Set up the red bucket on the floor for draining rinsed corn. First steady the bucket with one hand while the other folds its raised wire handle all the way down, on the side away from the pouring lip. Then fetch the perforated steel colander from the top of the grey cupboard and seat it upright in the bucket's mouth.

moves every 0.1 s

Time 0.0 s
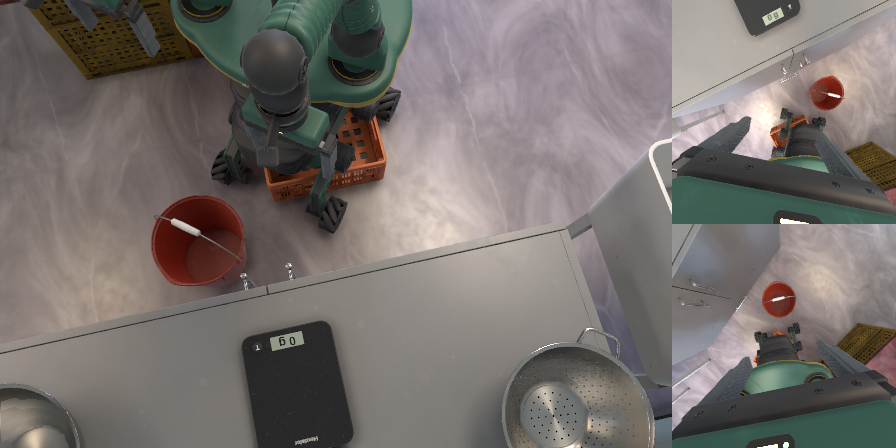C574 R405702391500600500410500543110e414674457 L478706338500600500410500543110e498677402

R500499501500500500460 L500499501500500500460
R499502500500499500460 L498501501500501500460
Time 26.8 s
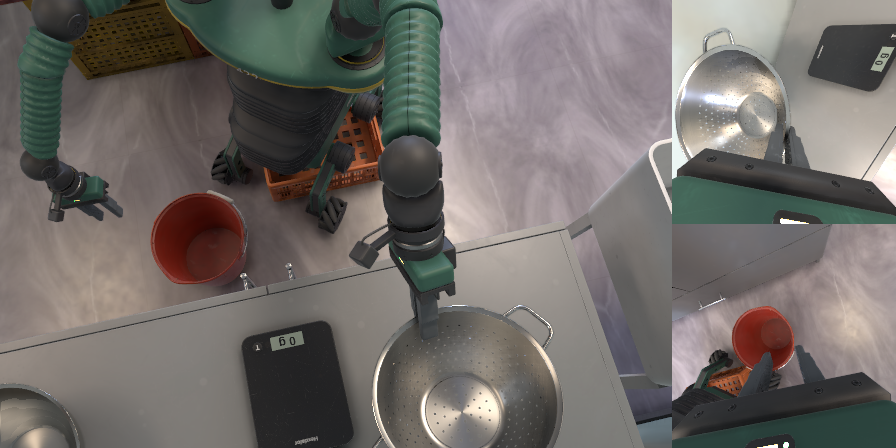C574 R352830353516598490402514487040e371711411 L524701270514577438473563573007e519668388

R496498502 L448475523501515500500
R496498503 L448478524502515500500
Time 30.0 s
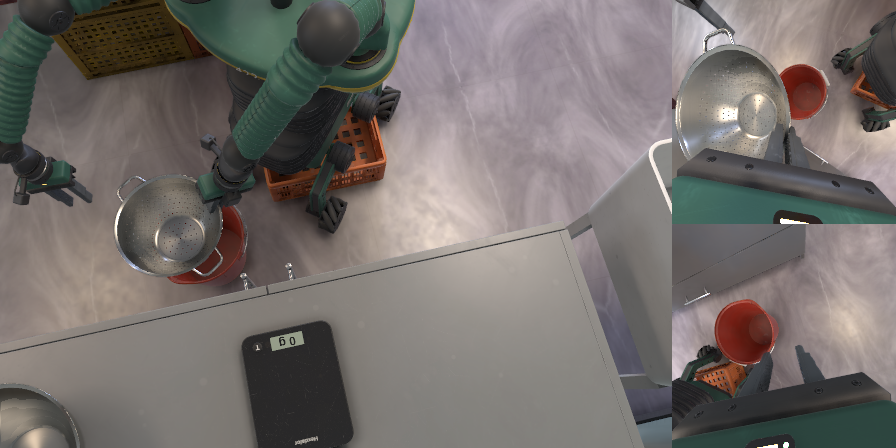C574 R332831362516598489402514487040e362716417 L423805349461591490582540541007e491679374

R497498502 L492554512500506500500e466537478
R499498502 L492554511500506500500e468540481
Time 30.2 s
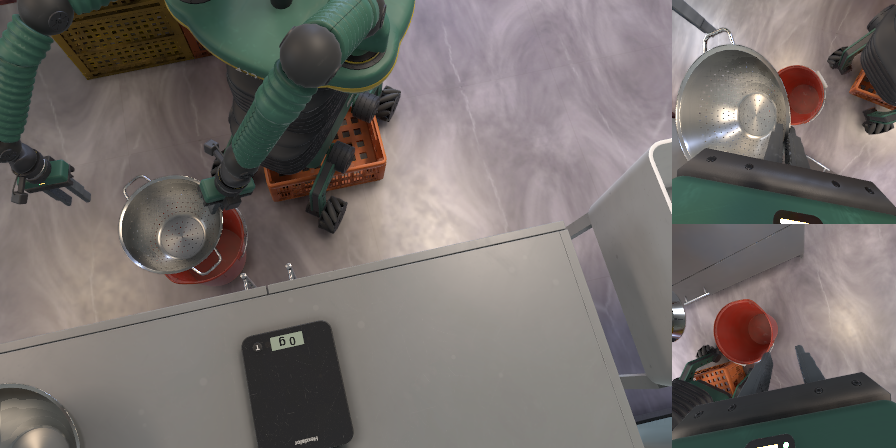C574 R331831363516598489402514487040e362716418 L421817352461592493584539537007e484686370

R499498502 L493554510499506499500e470542482
R498498502 L494554510499506499500e472546484
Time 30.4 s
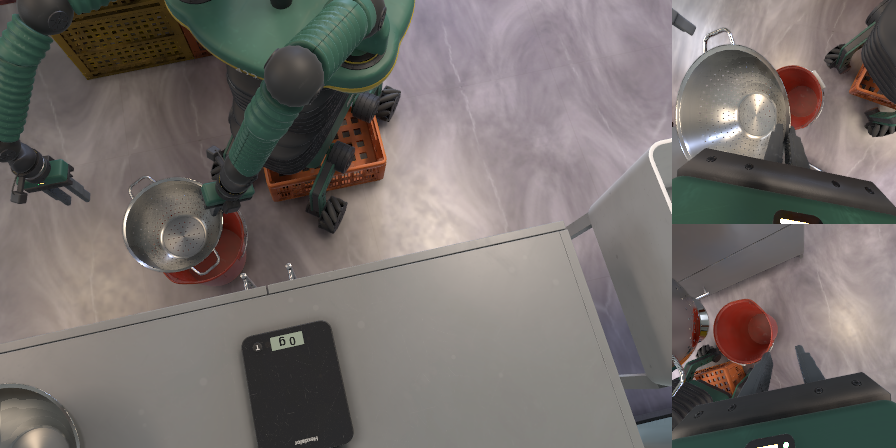C574 R331831363516598489402514487040e361716418 L419829354461592495586538533007e477695366

R498498502 L494555510499505500500e475549487
R499498502 L494555510500505501500e478551490
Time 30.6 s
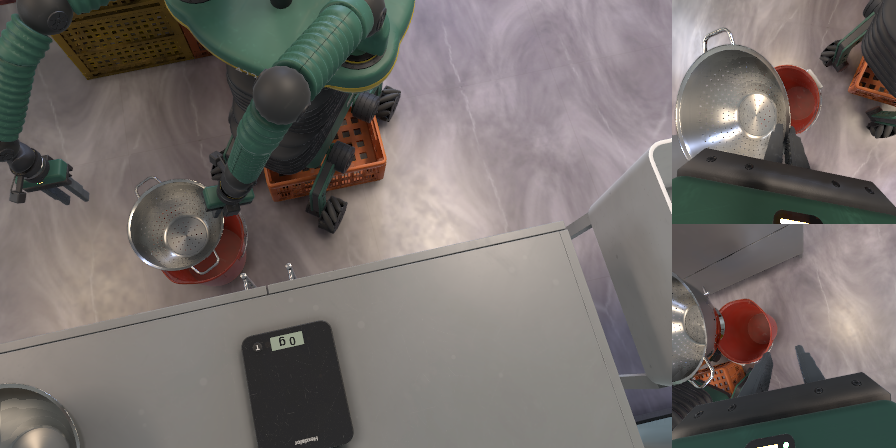C574 R330831363516598489402514487040e361716418 L417841356462592497588537530007e472705364

R499498501 L494554510500505500500e482552492
L494551509500505500500e487551494
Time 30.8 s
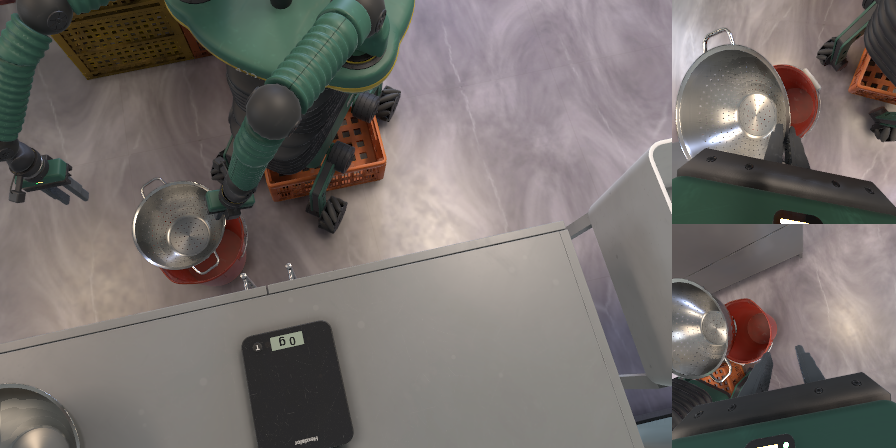C574 R330831364516598489402514487040e361716418 L416853359462593499589536527007e468715362

R500498501 L496542507499504500500e491543497
L497531505499503501500e494534499
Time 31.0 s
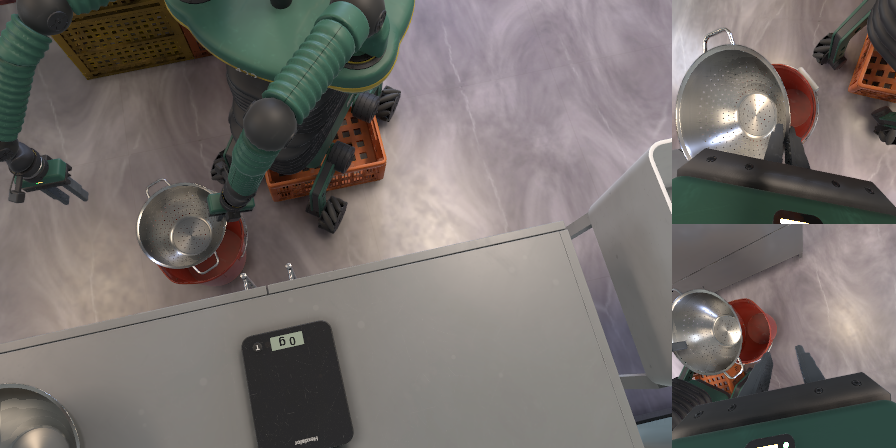C574 R330831364516598489402514487040e361717418 L415863361463593501590536524007e466725362

R500497501 L499517502e496522500
R500498501 L500507501e500512499
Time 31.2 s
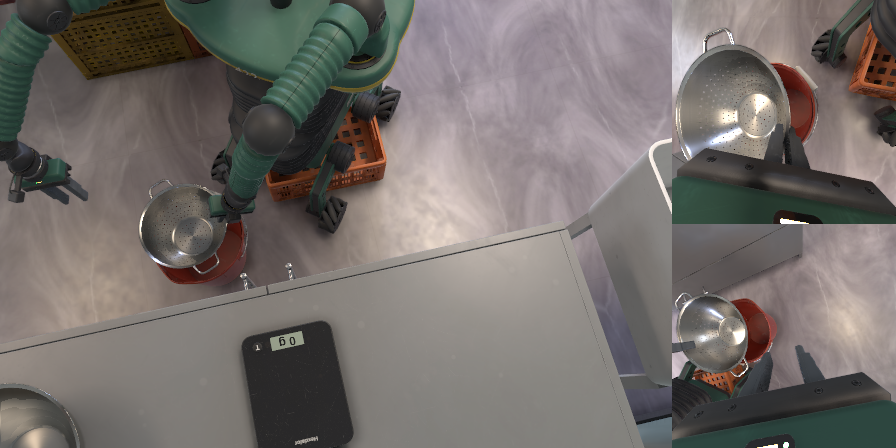C574 R329830364516598489402514487040e361716418 L414867361463593501591536522007e464729362

L500501500e501505499
Le501503499
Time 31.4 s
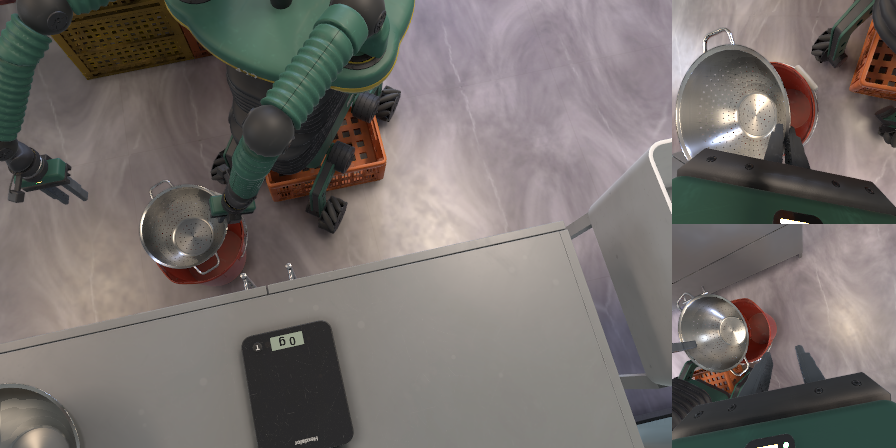C574 R329831364516598489402514487040e361717418 L414868361463593501591536523007e464730362

Le503502498
L500497500500500502500e503502498
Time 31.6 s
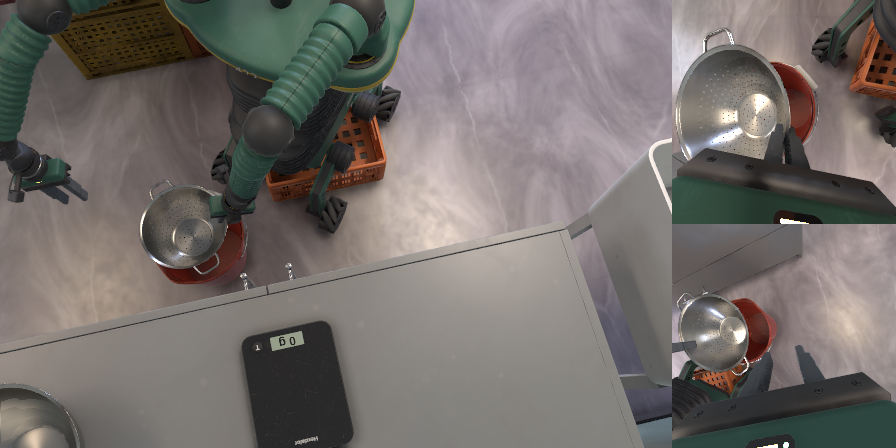C574 R329831364516598489402514487040e361717418 L414868361463593501591536522007e464730362

L500497500e503501498
L501497500500500502500e501502499
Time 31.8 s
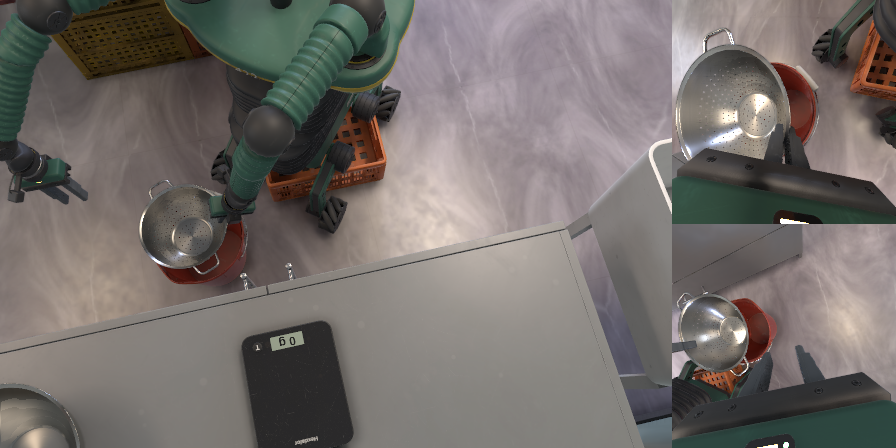C574 R329831364516598489402514487040e361717418 L414868361462593501590536523007e464730362

hold
hold
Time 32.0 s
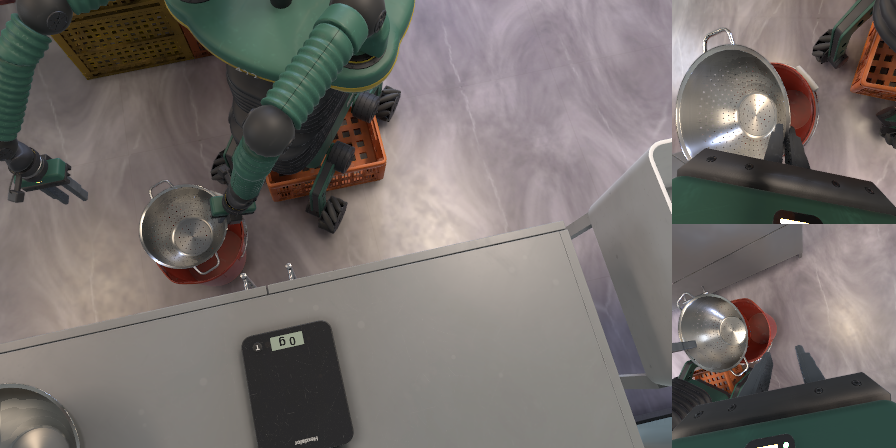C574 R329831364516598489402514487040e361717418 L414868361462592501590537523007e464730362

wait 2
L500498500
L501498499
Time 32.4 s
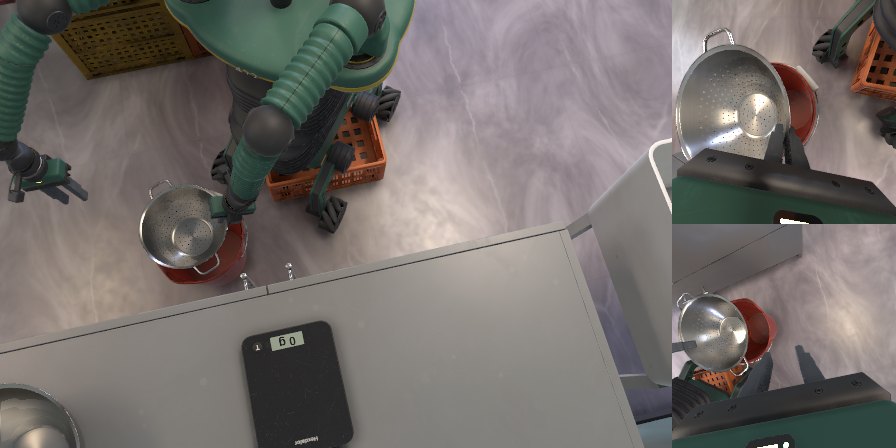C574 R329831364516598489402514487040e361717418 L414868361462593501590537523007e464730362

hold
hold
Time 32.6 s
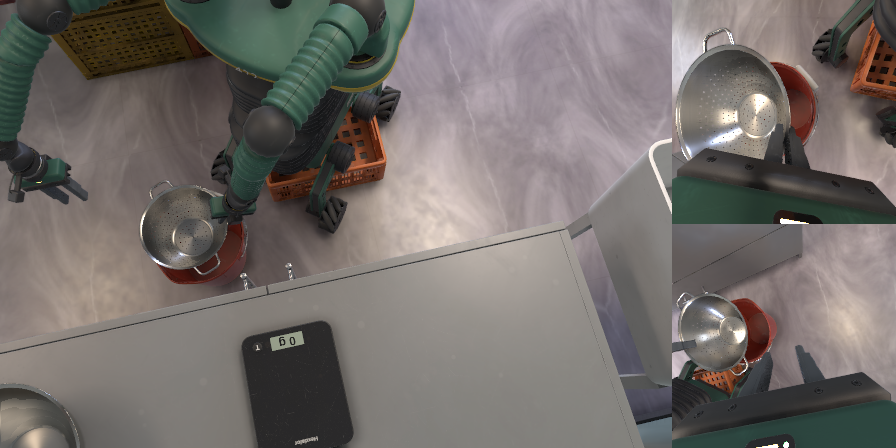C574 R329831364516598489402514487040e361717418 L414868361462593501590537523007e465730362

L500498500
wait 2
L500505501500500502500
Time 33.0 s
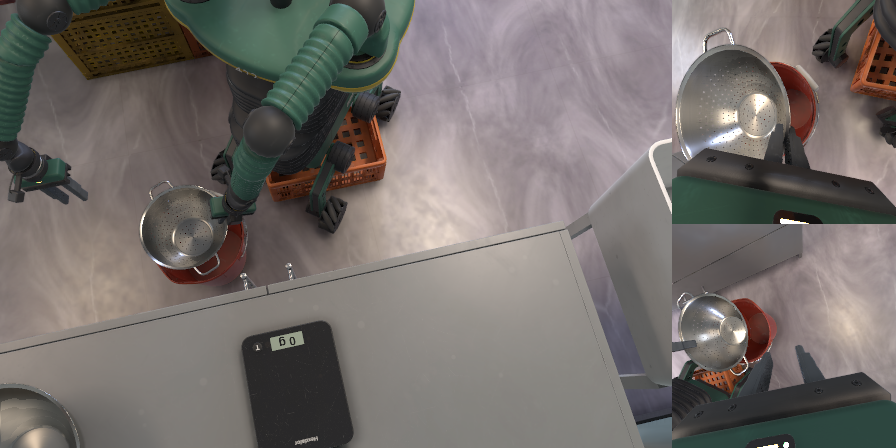C574 R329831364516598489402514487040e361717418 L414868361462593501590537523007e465731362

L499514502
L499528504
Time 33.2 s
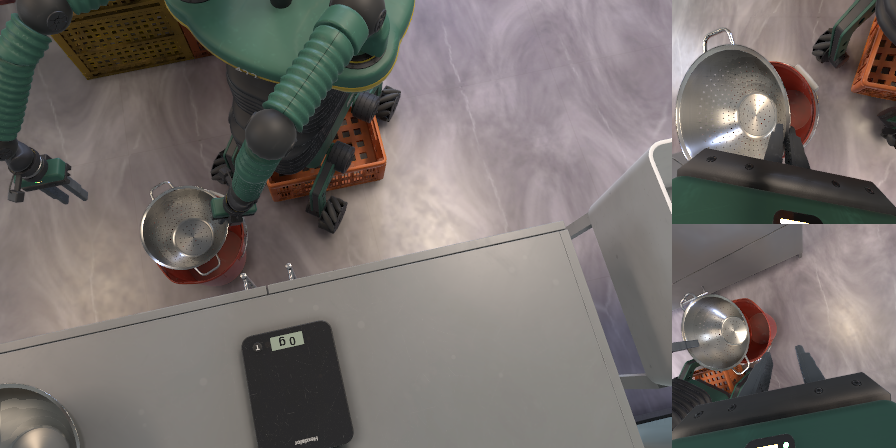C574 R329831364516598489402514487040e361717418 L414872361462592502590537523007e465734361

L497538504
L498544505500500502500
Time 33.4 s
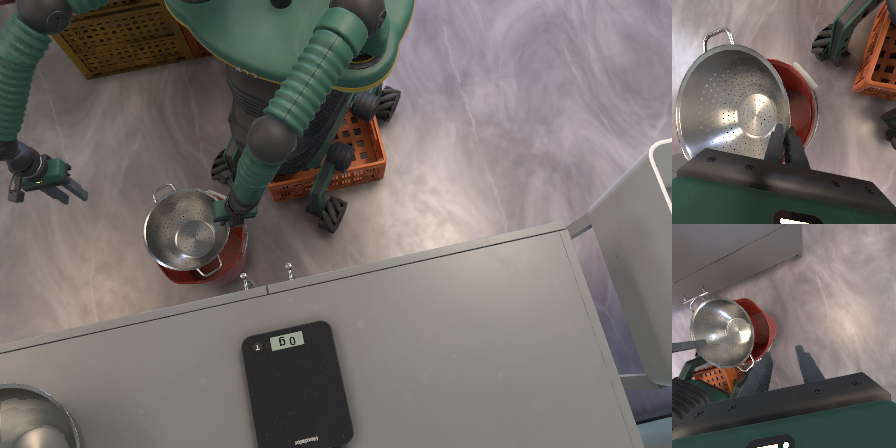C574 R329831364516598489402514487040e361717418 L414880362462592502590537523007e465742362

L498543504
L499541502
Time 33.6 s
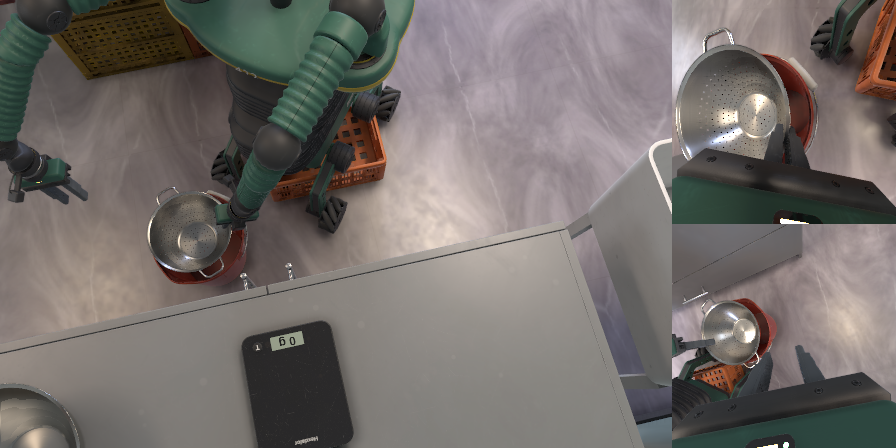C574 R329831364516598489402514487040e361717418 L413890363461592502590537523007e466753364

L499536501
L500529500
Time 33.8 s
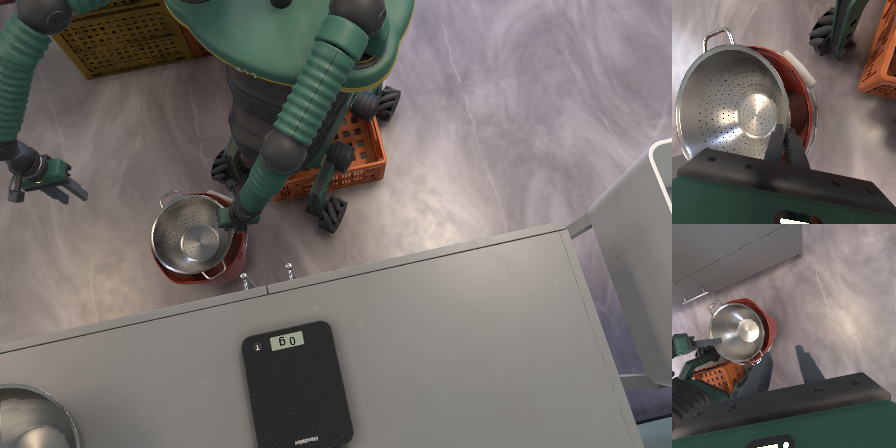C574 R329831364516598489402514487040e361717418 L413898363461592502590537523007e468762366

L500521500
L500513500
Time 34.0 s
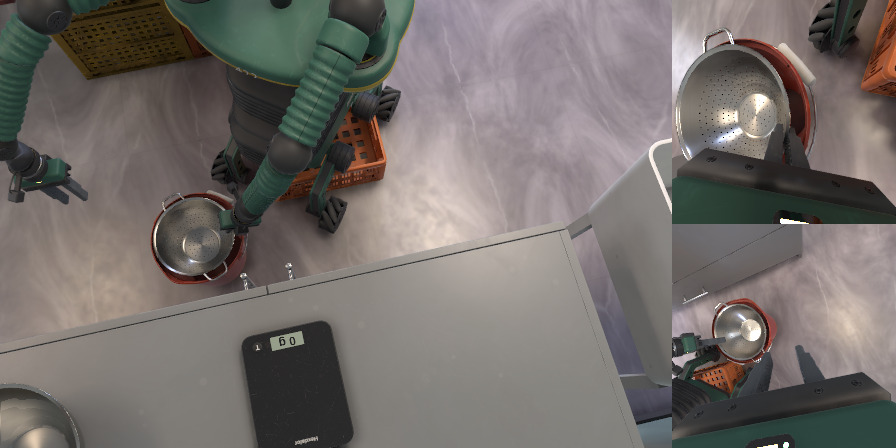C574 R329831364516598489402514487040e361717418 L413903363461592502590537523007e471769368

L501508500
L503505501
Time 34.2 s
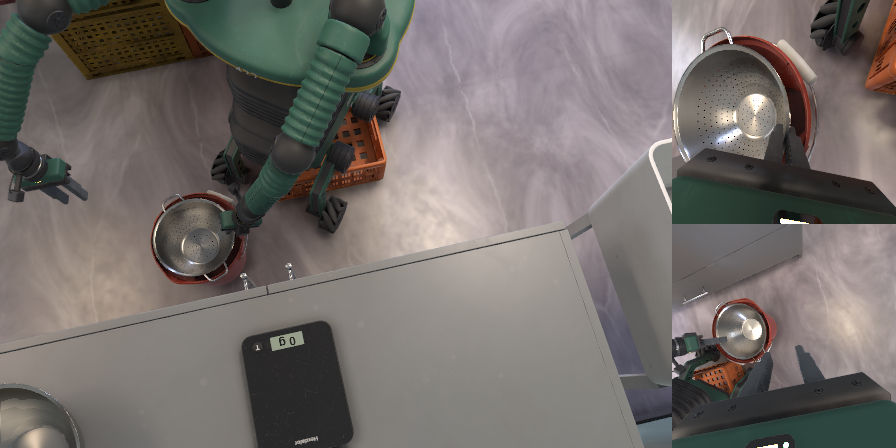C574 R329830364516598489402514487040e361717418 L412905363459591501589540522007e472771369

L502504502
hold
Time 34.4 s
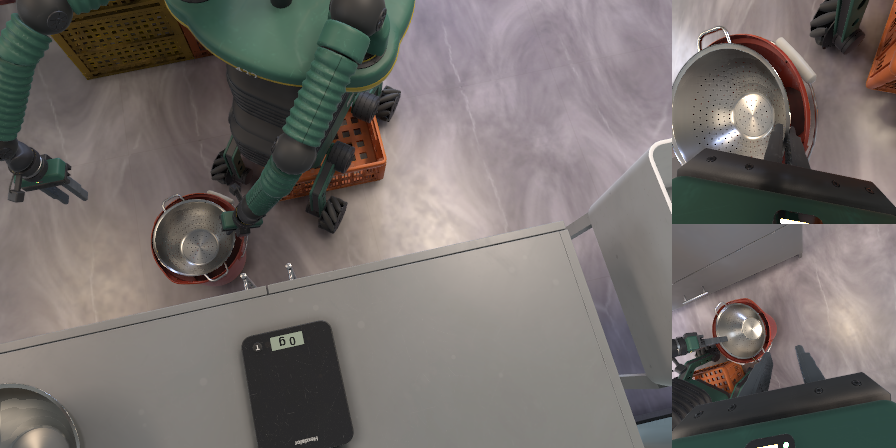C574 R329831364516598489402514487040e361717418 L412905363459591501589540522007e472772369

hold
hold
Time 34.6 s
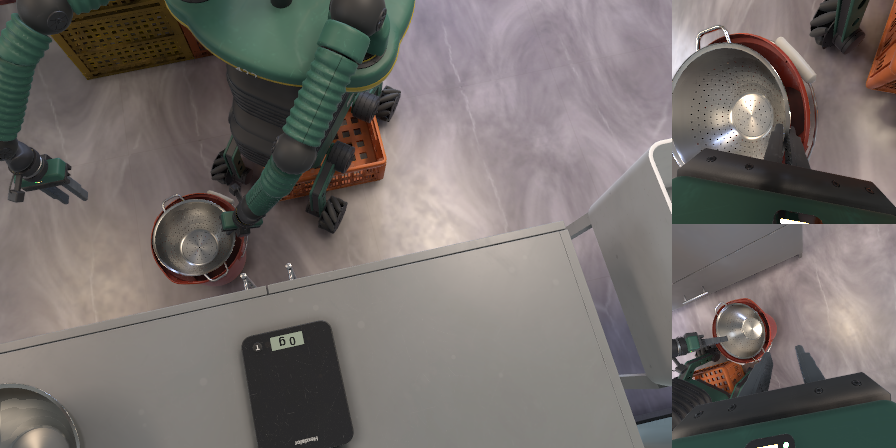C574 R329831364516598489402514487040e361717418 L412906363459591501589540522007e472772369

L500500501501500500510
L500498501500500501500
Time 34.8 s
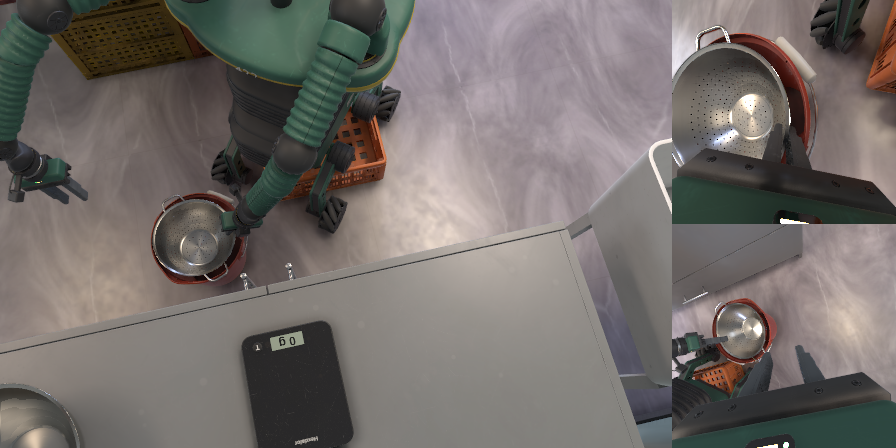C574 R329831364516598489402514487040e361717418 L412906362459591501589540522016e472772369

L501494501
L505489501
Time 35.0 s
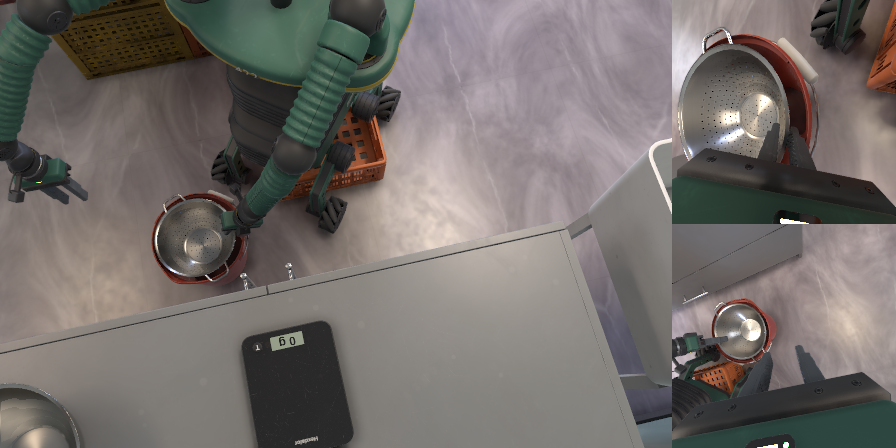C574 R329831364516598489402514487040e361717418 L412905363458591500589540522017e472772369

L508481501
L513474502500500500540
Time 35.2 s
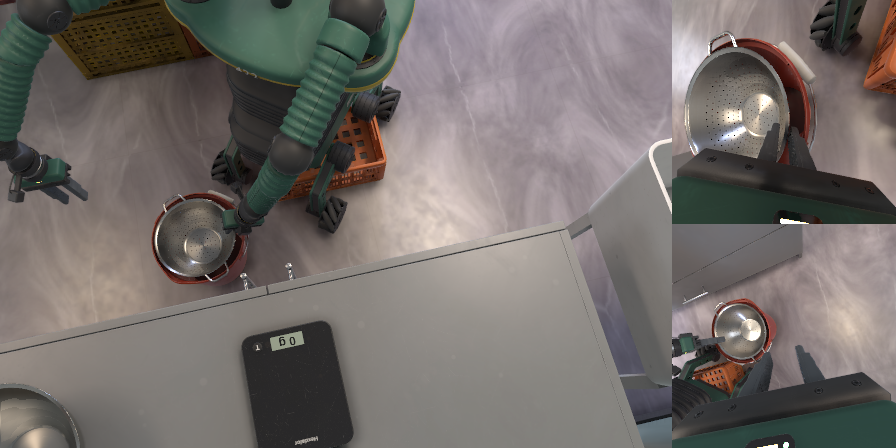C574 R329831364516598489402514487040e361717418 L414901363458591500589541522024e471767367

L518466503500501500540
L522461504500500500529e498457484
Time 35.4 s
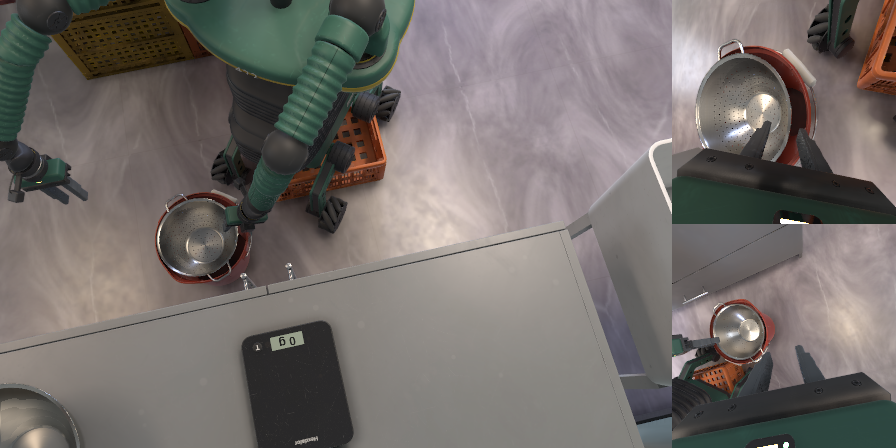C574 R329831364516598489402514487040e361717418 L418893363458591500589541522053e469759364

L524459506
L523462506501500500500
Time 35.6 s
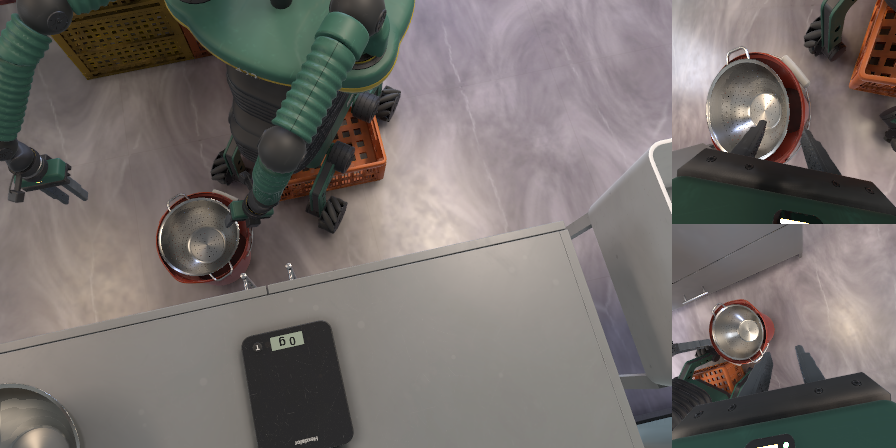C574 R329831364516598489402514487040e361717418 L423885364458591500589541522060e468749361

L517472505
L510483503
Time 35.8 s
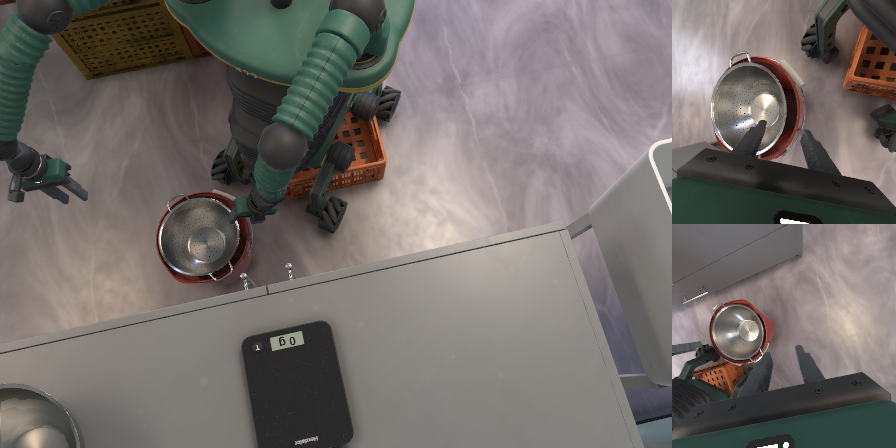C574 R329831364516598489402514487040e361717418 L426880365458591500589540522060e469742359

L504491502
hold
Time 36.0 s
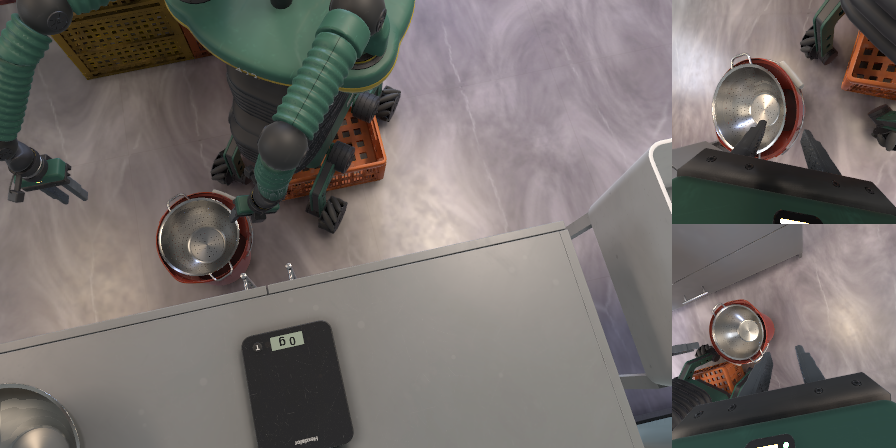C574 R329831364516598489402514487040e361717418 L427879365459591501589540522060e470740359

hold
hold
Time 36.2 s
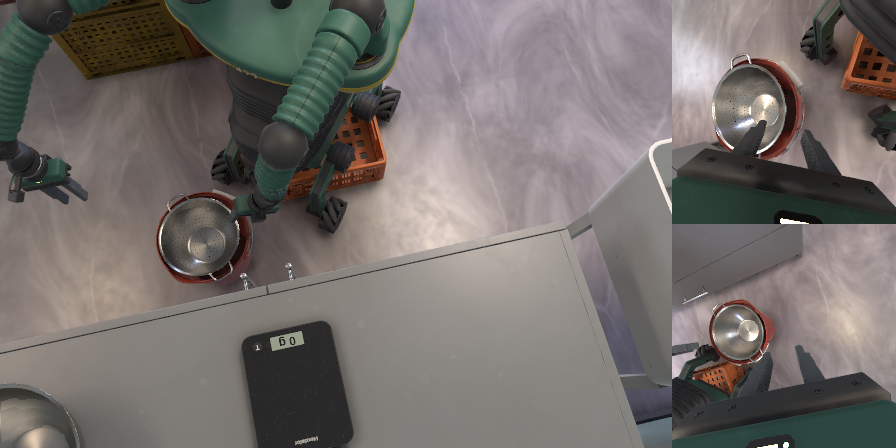C574 R329831364516598489402514487040e361717418 L427879365459591501589540522060e470740359

hold
hold
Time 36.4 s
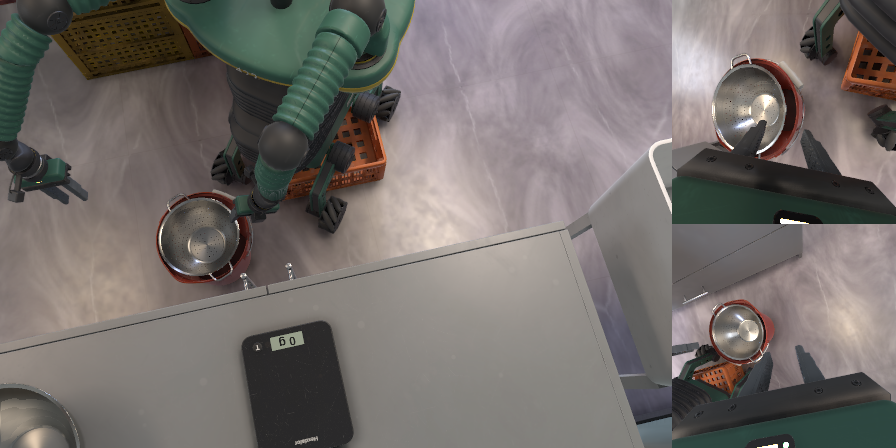C574 R329831364516598489402514487040e361717418 L427879365459591501589540522060e470740359

hold
hold
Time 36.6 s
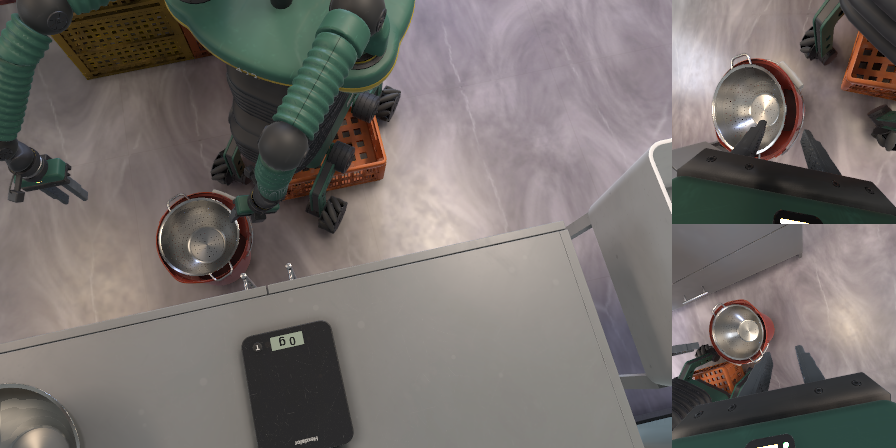C574 R329831364516598489402514487040e361717418 L427879365459591501589540522060e470740359

hold
hold
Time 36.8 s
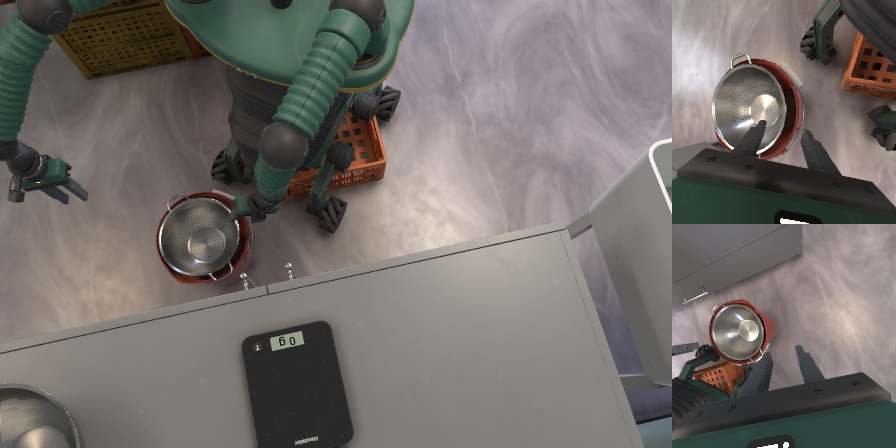C574 R329831364516598489402514487040e361717418 L427879365459591501589540522060e470740359

done
